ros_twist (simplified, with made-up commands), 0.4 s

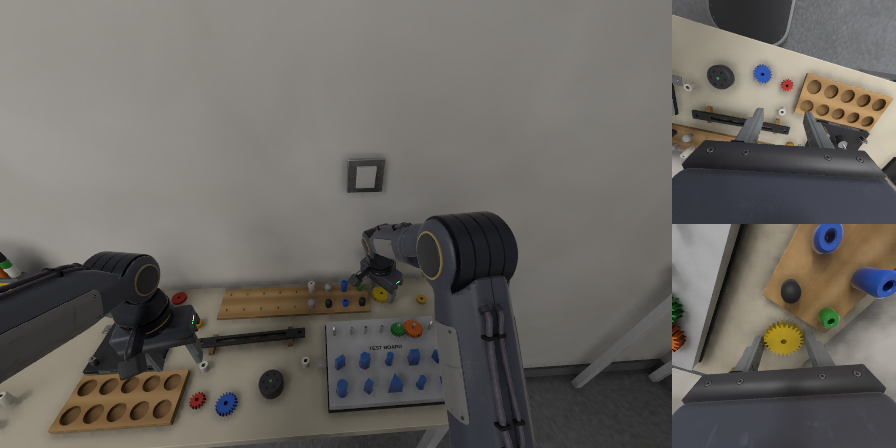R 563 -189 17, 10 -14 -98, 80 60 0, 59. L 339 258 152, 0 0 -100, -14 99 0, 57. Base. Camera 59 -8 658, 79 -8 -60, -9 -100 0

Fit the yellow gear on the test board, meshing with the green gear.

right_twist: {linear: {x: -0.002, y: 0.002, z: 0.013}, angular: {x: 0.00, y: 0.00, z: 0.00}}
right_gripper: {position: 0.044}
left_twist: {linear: {x: 0.000, y: 0.000, z: 0.000}, angular: {x: 0.00, y: 0.00, z: 0.00}}
left_gripper: {position: 0.057}
cmd_vel: {linear: {x: 0.000, y: 0.000}, angular: {z: 0.000}}
